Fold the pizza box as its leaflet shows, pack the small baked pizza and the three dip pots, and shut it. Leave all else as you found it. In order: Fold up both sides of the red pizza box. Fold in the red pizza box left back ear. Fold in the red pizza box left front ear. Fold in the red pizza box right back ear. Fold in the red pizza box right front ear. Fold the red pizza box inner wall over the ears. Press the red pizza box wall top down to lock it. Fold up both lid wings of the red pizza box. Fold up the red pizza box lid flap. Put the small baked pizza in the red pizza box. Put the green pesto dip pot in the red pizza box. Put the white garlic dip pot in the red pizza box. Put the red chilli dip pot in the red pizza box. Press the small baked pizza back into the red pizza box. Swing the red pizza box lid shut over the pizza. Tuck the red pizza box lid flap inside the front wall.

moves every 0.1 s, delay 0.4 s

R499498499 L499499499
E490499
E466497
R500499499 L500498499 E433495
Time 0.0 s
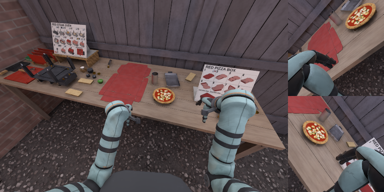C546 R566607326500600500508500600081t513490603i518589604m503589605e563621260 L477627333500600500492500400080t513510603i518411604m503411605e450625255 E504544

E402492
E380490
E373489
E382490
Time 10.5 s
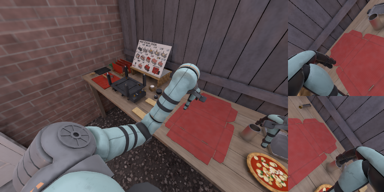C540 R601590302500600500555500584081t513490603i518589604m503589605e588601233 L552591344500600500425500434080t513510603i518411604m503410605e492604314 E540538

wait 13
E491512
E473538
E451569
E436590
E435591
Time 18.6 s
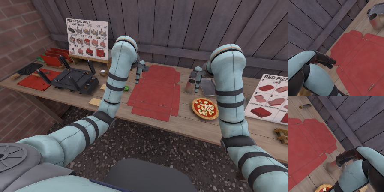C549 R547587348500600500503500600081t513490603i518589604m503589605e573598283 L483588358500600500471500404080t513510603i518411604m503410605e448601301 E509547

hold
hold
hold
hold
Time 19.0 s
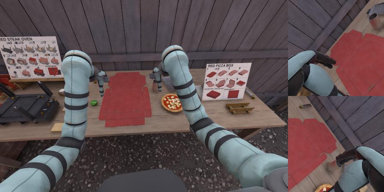C547 R513588357500600500475500597081t513490603i518589604m503589605e555599301 L449588350500600500498500400080t513510603i518411604m503410605e430602285 E493544

hold
B508499498
B522497495
B534496492
B540495490
B538495491
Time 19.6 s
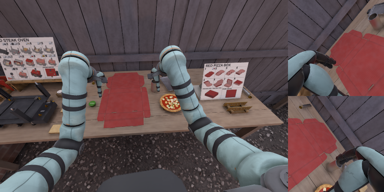C546 R512588357500600500474500597081t513490603i518589604m503589605e555599302 L448588349500600500499500400080t513510603i518411604m503410605e430602284 E492544

B528497494
B513500497
B504508497
B502522496
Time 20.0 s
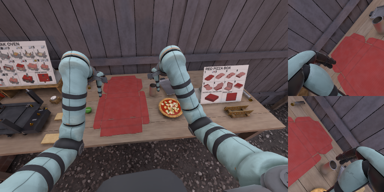C547 R512588358500600500474500597081t513490603i518589604m503589605e555599300 L448589350500600500499500400080t513510603i518411604m503410605e429602282 E492544

B503535493
B503539492
B503533494
B502520497
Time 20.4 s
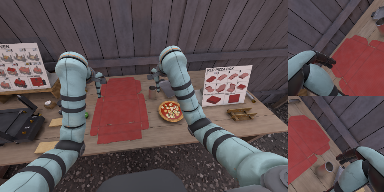C547 R511588355499600500474500597081t513490603i518589604m503589605e552599300 L446588347499600500499500400080t513510603i518411604m503410605e428602281 E492544

B497511498
B488514498
B481522497
B481524496
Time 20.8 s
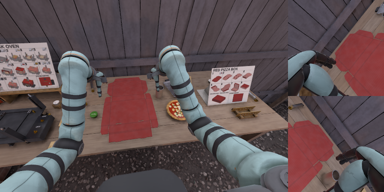C547 R513588358501600500474501597081t513490603i518589604m503589605e560598302 L449589350501600500499500400080t513510603i518411604m503410605e435602284 E492544

B487517497
hold
hold
hold
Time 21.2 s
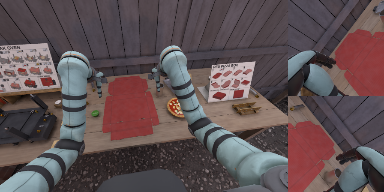C547 R511588356499600500474500597081t513490603i518589604m503589605e552599302 L447588348499600500499500400080t513510603i518411604m503410605e428602284 E492544

hold
hold
hold
hold
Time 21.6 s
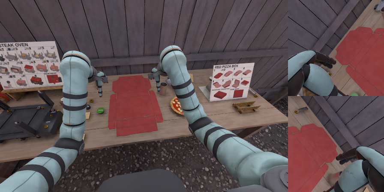C546 R513588358501600500474500597081t513490603i518589604m503589605e557599302 L449589350500600500499500400080t513510603i518411604m503410605e432602285 E492544

hold
hold
hold
R502500499 L502499499
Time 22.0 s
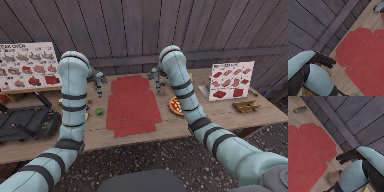C546 R512588357500600500474500597081t513490603i518589604m503589605e554599302 L447588349500600500499500400080t513510603i518411604m503410605e430602284 E492544

R500503497e503504502 L500503497e489503501
R499509497e506509504 L499509497e481507503
R498515499e507514506 L498515499e480512505
R499519500e508517507 L499520501e485517504
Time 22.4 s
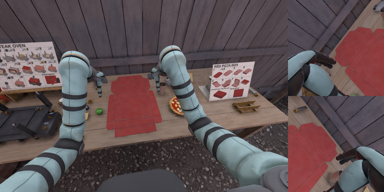C547 R512588357500600500474500597081t513490603i518589604m503589605e554599302 L448589349500600500499500400080t513510603i518411604m503410605e429602284 E492544

R501524500e511519506 L500524501e487521503
R501524500e512519506 L501524499e487521503
R501521499499500500500e510517508 L501521498e488519504
R500518498e509516509 L500518498e489517506
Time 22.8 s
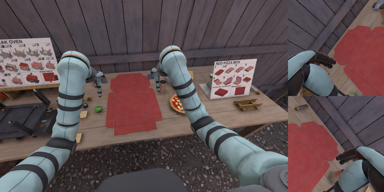C547 R512589356501600500474500597081t513490603i518589604m503589605e557597302 L448589348499600500499500400080t513510603i518411604m503410605e424599283 E492544

R500518498e510515509 L499518499499500500500e489517506
R500517499e511514510 L499517499e489516507
R500517499e512513510 L500518499e488517506
R500519499e513513510 L501519499e487517506
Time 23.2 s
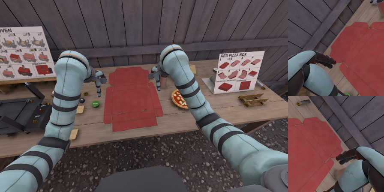C549 R513590352501600499474501597081t513490603i518589604m503589605e563595300 L448590344499600500499500400080t513510603i518411604m503410605e418599280 E492544

R500519499e514511511 L501519499e487517506
R500519499e515510511 L500519498e487516506
R500516499e514508512 L499516498e487514507
R500517499e515507512 L500517499e486513508
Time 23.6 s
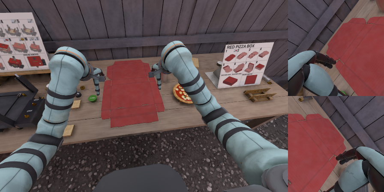C551 R513589347501600499474501597081t513490603i518589604m503589605e568592299 L449589339499600499499499400080t513510603i518411604m503410605e414596278 E492544

R501517499e515506512 L500517499e485512508
R500516498e514504512 L500516499e484511509
R500517498e515501512 L500517499e483510508
R500517498e516498512 L500517498e482508509
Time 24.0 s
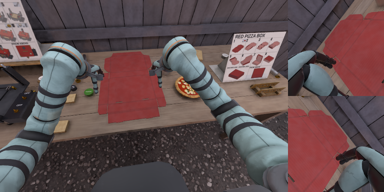C554 R514587342501600499474501597081t513490603i518589604m503589605e576586299 L449587334499600499499499400080t513510603i518411604m503410605e409593276 E492544

R500513499e515494513 L500513498500500499500e481503510
R500508498e513491513 L500508498e480497512
R501502498501500501500e511486509 L501502498501500500500e486494508
Re507487503 L501498498
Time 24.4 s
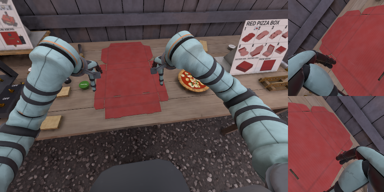C556 R515585336501600499474501597081t513490603i518589604m503589605e583576298 L450585328499600499499499400080t513510603i518411604m503410605e402586273 E492544

R501496498 L500496497
hold
L500500499
R499501500
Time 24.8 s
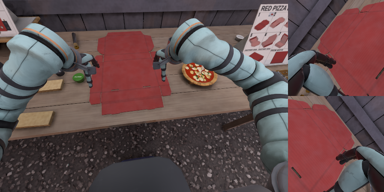C559 R516579330500600500475500597081t513490603i518589604m503589605e591562298 L451579322499600501499501400080t513510603i518411604m503410605e394576272 E492544

hold
Li499500500m500510501
Li497500500m500537490
Li496500500m501550470
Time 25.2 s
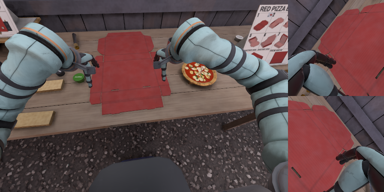C559 R515579331500600500474500597081t513490603i518589604m503589605e591560299 L451579323499600500499500400080t513510603i518411604m503410605e394575273 E492544

Li496500500m502539461
Lm502519469
Lm501505485
Lm500502494
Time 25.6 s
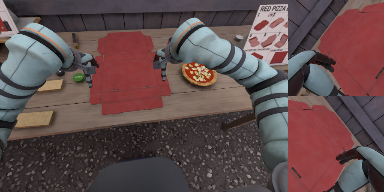C559 R515579331500600500474500597081t513490603i518589604m503589605e591560299 L451579323499600500499500400075t513510603i516411604m503434602e394575273 E492544

Lm500500496
hold
Ri499500500m500490501
Ri497500500m500463490
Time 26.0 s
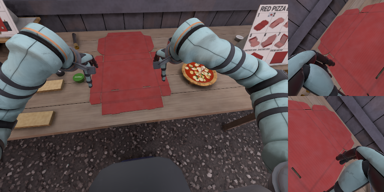C559 R515579331500600500474500597081t513490603i518589604m503589605e591560299 L451579323499600500499500400060t513511603i513412604m505463566e394575273 E492544

Ri496500500m501450470
Ri496500500m502461461
Rm502481469
Rm501495485
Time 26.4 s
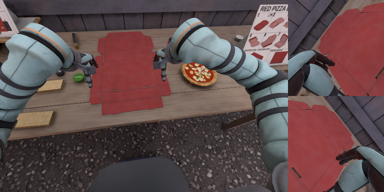C559 R515579331500600500474500597081t513490603i517589604m503584606e591560299 L451579323499600500499500400060t513511603i513412604m505463563e394575273 E492544

Rm500498494
Rm500500496
R500500508502500499500 L498500508502500500500
R499503527506501499500 L494502526506500500500
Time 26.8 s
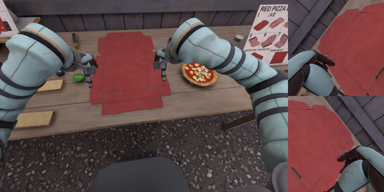C559 R515579331500600500474500597061t513490603i513588604m505537568e591560299 L451579323500600500499500400060t513511603i513412604m505463563e394575273 E492544

R499505542510501499500 L491505539509500501500
R499506547511502499500 L489507544510500502500
R499506547512502499500 L489506544511499502500
R498505546513501499500 L489505544512499502500
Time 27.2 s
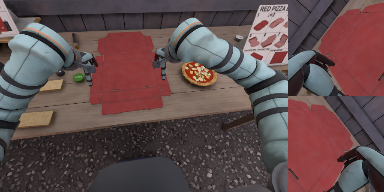C559 R515579334501600503474498597060t513489603i513588604m505537563e591561299 L450579326500600503499503400060t513511603i513412604m505463563e395577273 E492544

R498505545513501499500 L489505544512500502500
R499506546512502499500 L489505544512500502500
R499506547512502499500 L489505544512500501500
R498506547513502499500 L489506544512500501500
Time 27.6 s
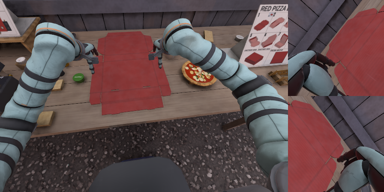C559 R515582355503598518477483596060t513489603i513588604m505537563e585567299 L446583346498599516500516401060t513511603i513412604m505463563e402584273 E492544

R498506546513501499500 L489506544512500502500
R499506546512501499500e479495507 L489505544512500502500
R499505546512502499500e475493508 L489504544512499501500
R499505546513502499500e469494508 L489505544512499501500
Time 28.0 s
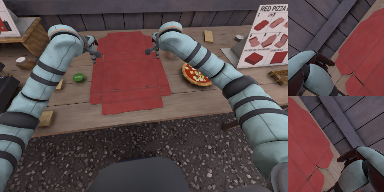C559 R514585377506594533479468592060t513489603i513588604m505537563e579570301 L441586367496595531499531405060t513511603i513412604m505463563e404583275 E492544

R499504537511501499500 L491504535510500501500
R500501517 L496500516506500501500
R500498502 L499498502
hold
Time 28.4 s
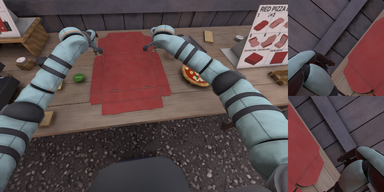C559 R514589399509587548480454587060t513489603i513588604m505537563e570568304 L436589387493589546500546411060t513511603i513412604m505463563e408579280 E492544

hold
hold
R500510503 L500510503
R499519506 L500519506
